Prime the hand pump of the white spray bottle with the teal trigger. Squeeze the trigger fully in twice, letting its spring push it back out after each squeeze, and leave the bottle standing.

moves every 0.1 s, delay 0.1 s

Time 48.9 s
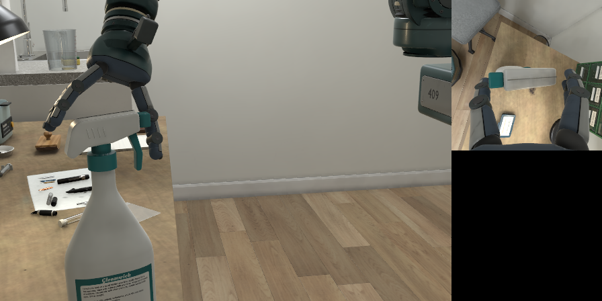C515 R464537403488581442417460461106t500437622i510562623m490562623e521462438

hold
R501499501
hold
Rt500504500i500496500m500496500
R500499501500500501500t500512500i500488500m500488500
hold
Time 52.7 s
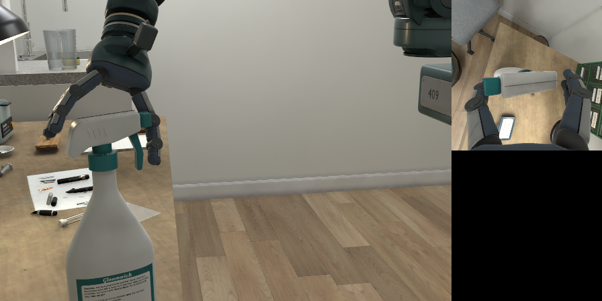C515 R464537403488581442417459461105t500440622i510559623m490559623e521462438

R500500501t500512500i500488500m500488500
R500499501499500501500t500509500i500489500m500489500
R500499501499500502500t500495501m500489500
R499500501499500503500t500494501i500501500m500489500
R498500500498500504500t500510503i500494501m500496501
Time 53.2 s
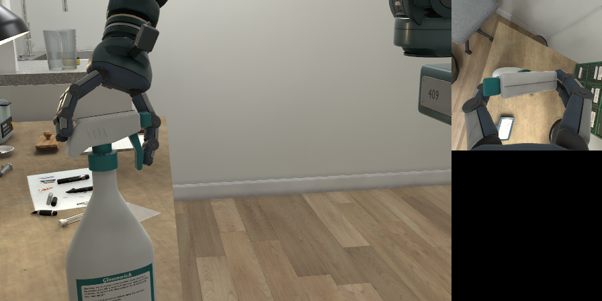C515 R463537403486580441419457461088t500444622i510547623m490544623e521462438

R498501500498500504500t500526502i500484501m500491501
R498500500498500504500t500536499i500476499m500483500
R498500499498500503500t500530498i500478499m500482499
R499499500499500502500t500529496i500474497m500478498
Ri500473496m500478497
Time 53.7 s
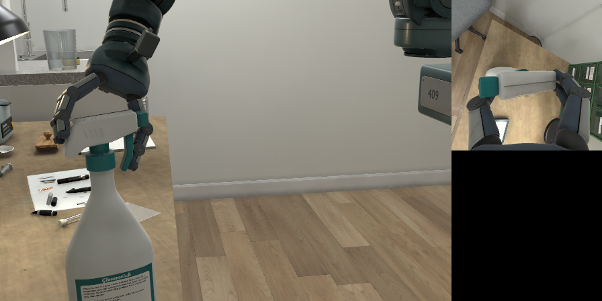C515 R462538402481577439421451462072t500455624i510543623m490540624e521462438

Rt500528496i500474497
Ri500476497m500481498
hold
Rt500522499i500482499m500486499
Rt500508500i500494500m500495500
R502498502500500499500t500499500i500501500m500501500
R503498502501500498500t500498500i500502500m500502500
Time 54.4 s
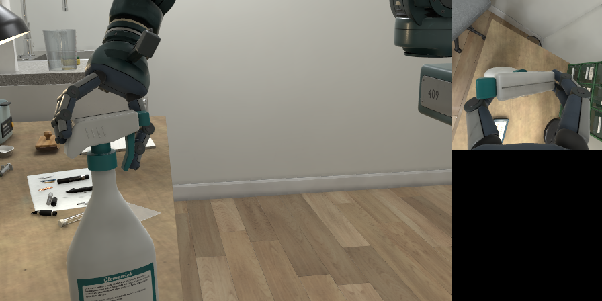C515 R462538402481577439421451462075t500452622i510542623m490539623e521462438

R503499502501500497500t500500501i500502500m500502500
R503499502502500496500t500502501i500502500m500502500
R504498503502500496500t500496501i500510500m500513500
R504498503501500497500t500489500i500516500m500519500
R503497503501500498500t500490500i500515500m500517499
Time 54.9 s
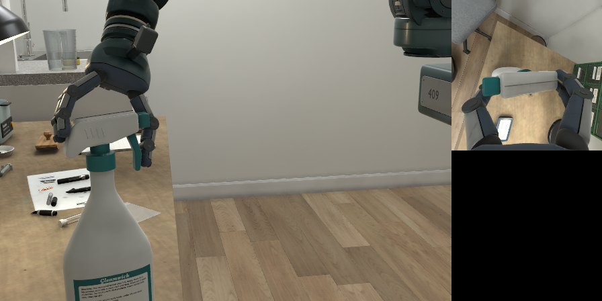C515 R463537403487580441418458461094t500443622i510552623m490552624e521462438

R503493505t500495500m500508499
R504488509i500501500m500501500
R505480516t500501500m500499500
R507472521
R511466527m500499500
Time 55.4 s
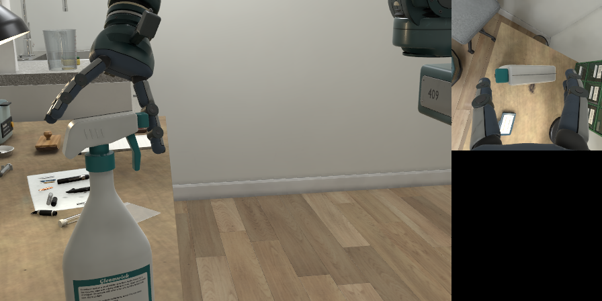C515 R465531408487581442418459461106t500436622i510563623m490563623e525458441

R517464531
R527468530
R535476528
R536487521
R532495514
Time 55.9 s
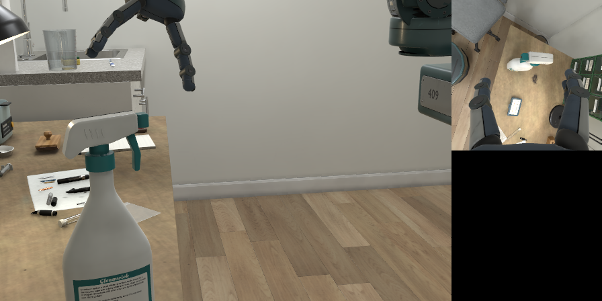C515 R477516422487581442418459461106t500436622i510563623m490562623e539446447

R519499507500500499500
R507499503
hold
hold
hold
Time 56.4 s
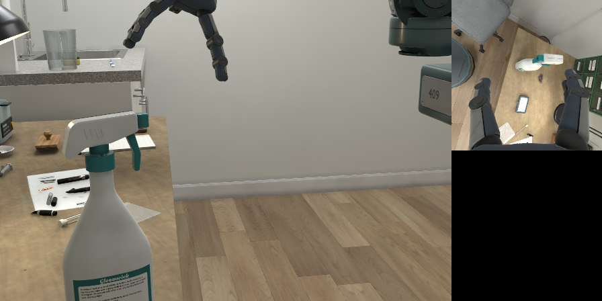C515 R484515425488581442417459461106t500436622i510563623m490562623e542445448

hold
hold
hold
hold
hold
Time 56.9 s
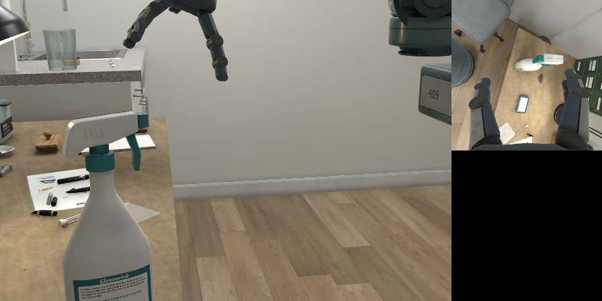C515 R484515425488581442417459461106t500436622i510563623m490562623e542445448

hold
hold
hold
hold
hold
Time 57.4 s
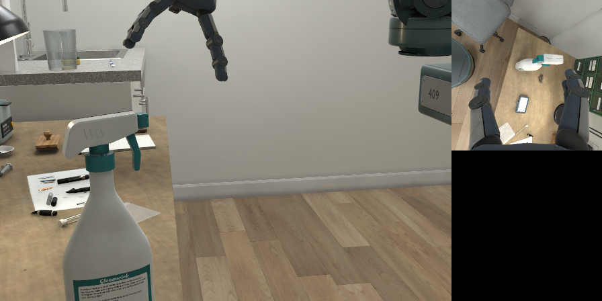C515 R484515425488581442417459461106t500436622i510563623m490562623e542445448

done
